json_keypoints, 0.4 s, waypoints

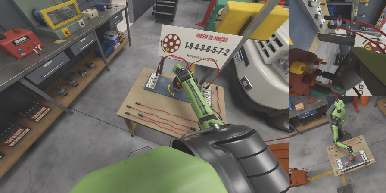R 591 -483 174, 30 -80 -52, 93 36 -1, 2, tips 15 34 124, 16 58 126, 6 44 74, -10 40 66. Base. Head -18 56. Camera 118 -22 698, 53 -17 -83, -31 -95 0
{"arm": {"points": [555.1, -387.8, 237.0, 581.1, -487.2, 174.1, 601.4, -479.5, 174.0], "thumb": [14.6, 34.3, 124.4], "index": [15.8, 58.4, 125.9], "middle": [6.2, 43.7, 74.3], "ring": [-9.9, 40.1, 66.4]}, "base": [0.0, 0.0, 0.000], "head": [-0.315, 0.977]}

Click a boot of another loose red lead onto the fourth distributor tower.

{"arm": {"points": [554.2, -389.6, 233.7, 581.1, -488.6, 170.6, 599.8, -481.4, 170.5], "thumb": [19.2, 66.8, 108.9], "index": [22.5, 26.7, 108.7], "middle": [6.1, 43.9, 68.9], "ring": [-9.9, 40.2, 60.8]}}
